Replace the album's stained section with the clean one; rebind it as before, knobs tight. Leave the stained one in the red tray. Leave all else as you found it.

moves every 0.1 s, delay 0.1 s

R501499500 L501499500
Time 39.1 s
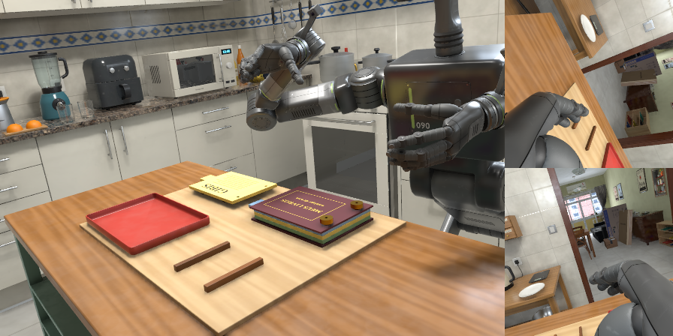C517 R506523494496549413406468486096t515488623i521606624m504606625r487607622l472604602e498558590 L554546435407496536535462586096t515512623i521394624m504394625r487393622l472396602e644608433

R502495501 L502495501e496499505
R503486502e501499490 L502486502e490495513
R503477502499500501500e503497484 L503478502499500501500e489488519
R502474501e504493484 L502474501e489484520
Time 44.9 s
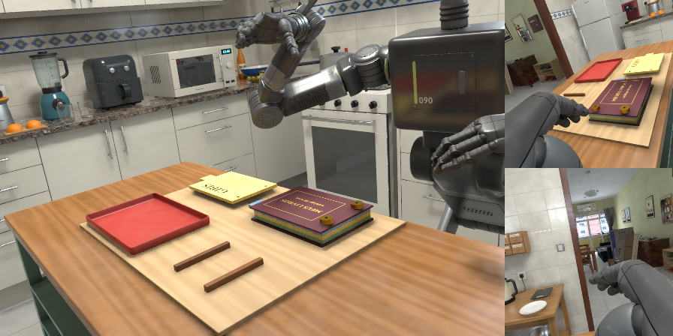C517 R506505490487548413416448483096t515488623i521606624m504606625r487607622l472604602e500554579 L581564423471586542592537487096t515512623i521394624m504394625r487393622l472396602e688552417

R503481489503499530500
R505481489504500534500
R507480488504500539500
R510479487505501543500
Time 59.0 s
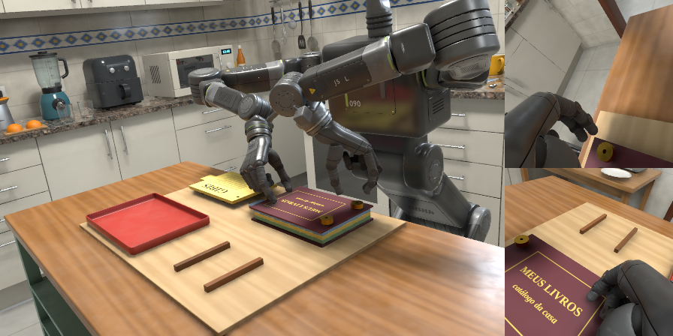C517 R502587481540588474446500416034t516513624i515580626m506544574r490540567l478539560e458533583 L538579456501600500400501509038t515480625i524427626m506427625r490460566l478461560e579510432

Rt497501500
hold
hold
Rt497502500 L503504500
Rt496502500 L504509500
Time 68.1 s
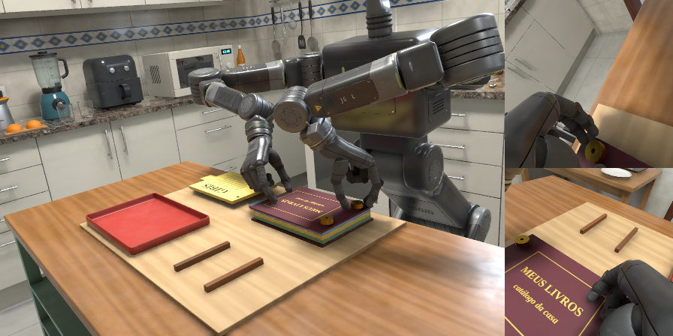C517 R502587481540588474446500416033t515514624i515580625m506544574r490540567l478539560e458533583 L539586455500600500400500506031t515476624i524430625m506430625r490460566l478461560e580517430

L500499500500501500500
hold
hold
L501500501500499500500t500498500i500501500m500502500
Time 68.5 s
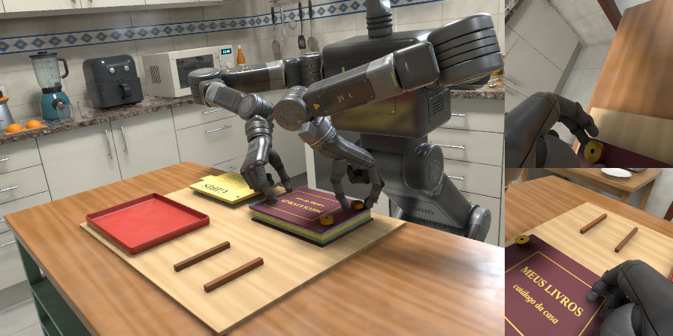C517 R502587481540588475446500416034t515513624i515580625m506544574r490540567l478539560e458533583 L539586455500600500400500509031t515476624i524430625m506430625r490460566l478461560e580517430

Rt495501500 Lt500493500i500507500m500505500
Rt495501501 L501499500500499500500t500496500i500510500m500505500
L501499500500498500500t500496500i500504500m500505500
L501499500500497500500t500496500i500504500m500505500
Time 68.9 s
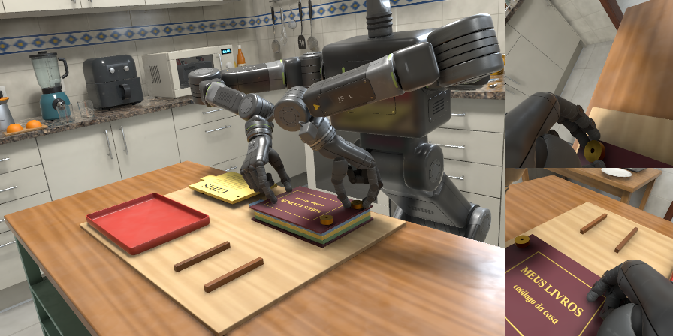C517 R502587481540588475446500416033t515514625i515580625m506544574r490540567l478539560e458533583 L539586455500600500400500508021t515472624i524437625m506435625r490460566l478461560e580517430

L501499500500494500500t500499500i499501500m500501500
Rt495500499 L501499500500484500500t501495498i499503499m500502498r500500499l500500499
L501499500500472500500t501491497i499504498m500504497r500500497l501500497e508502496
L501499501500459500500
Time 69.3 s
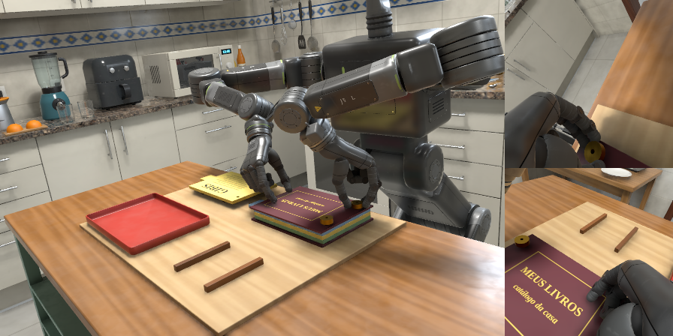C517 R502587481540588475446501416033t515514625i515580625m506544574r490540567l478539560e458533583 L539586455500600500401500484018t515470624i524438625m507437625r490460565l479461559e582518429

L501499501500450501500t501491498i499505499m500504499r500500497l501499497e521503491
L501499501500445501500r500500497l501499497
L501499500500445500500e534502489
L501499500500445500500r500500497l500500498
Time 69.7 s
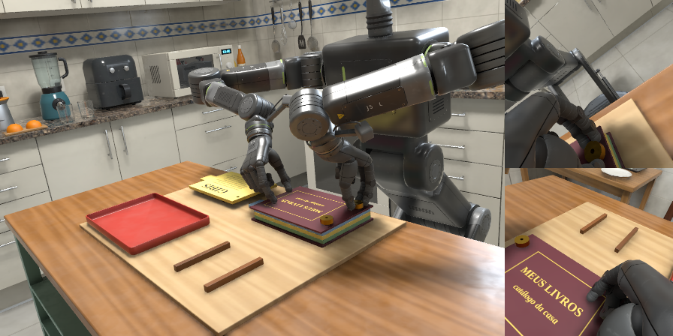C517 R502587481540588475446500416034t515513624i515580625m506544574r490540567l478539560e458533583 L539586455500600500441500420017t514470624i524438625m507437625r490460561l479460555e594519425

Rt495501500 L500499501500446500500e546502491
L500499500500445500500t503490498r500499497l500500498
L500499500500445500500t503489497i499505498m499504498l500499498e550497497
L501499500500444501500i499506498
